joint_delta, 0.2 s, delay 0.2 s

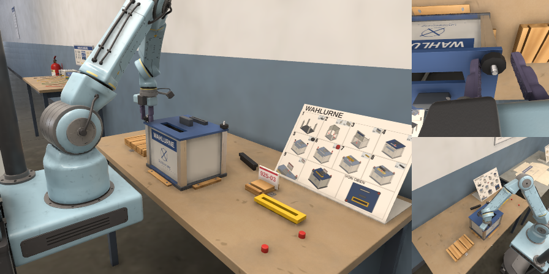R joints -7 36 45 115 -49 51 -131, 409 288 1010, 0 0 -100, -18 98 0, 40. Torso joints 588. Camera -97 -738 1297, 58 76 -31, 80 -60 1

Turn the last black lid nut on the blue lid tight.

R501501501499502500499460
